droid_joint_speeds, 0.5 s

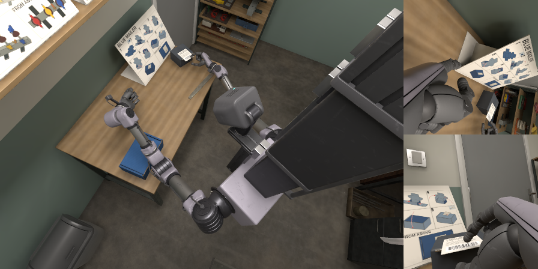R joints 47 22 52 72 -24 -12, 806 -415 899, 73 50 -47, 68 -49 55, 17, tips 15 24 124, 22 69 125, 5 44 74, -11 40 66, -27 37 60. L joints 53 -2 80 51 -83 99, 718 57 1069, 14 -98 13, -65 1 76, 0, tips 31 -83 87, 30 -143 97, 5 -40 64, -11 -38 59, -27 -36 54. Torso joints 316. Base. Camera 79 328 1940, 24 -35 -90, -68 -73 10

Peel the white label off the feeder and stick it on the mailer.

[0.44, 0.00, -0.78, 0.72, -0.04, -0.93, 0.83, 0.000, 0.000, 0.000, 0.000, 0.000, 0.000, 0.000, 0.000, 0.000, 0.000, 0.000, 0.000, 0.000, 0.000, 0.000, 0.00, 0.00, 0.00, 0.00, 0.00, 0.00, 1.00, 0.000, 0.000, 0.000, 0.000, 0.000, 0.000, 0.000, 0.000, 0.000, 0.000, 0.000, 0.000, 0.000, 0.000, 0.000, 0.000, 0.000, 0.000, 0.000]
